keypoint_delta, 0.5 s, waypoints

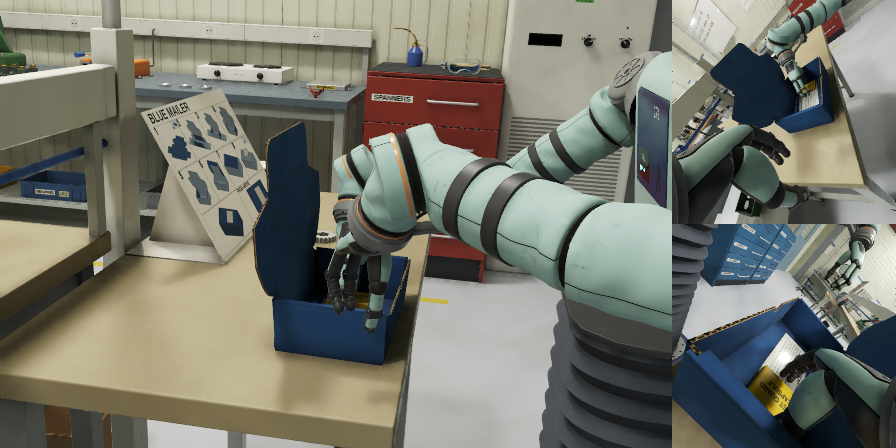R 43 433 1044, 0 100 0, -21 0 -98, 58, tips 12 4 105, 18 74 105, 4 77 105. L 38 314 714, -1 100 0, 46 0 -89, 40, tips 12 -13 105, 18 -66 105, 3 -66 105. Base. Camera 1255, 1 29 96, 100 -4 0

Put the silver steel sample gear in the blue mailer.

R503415518507500503496499496t500497500i500504500m499501500 L500500500502500496498500504t500500500i500501501m500500500 B500500500
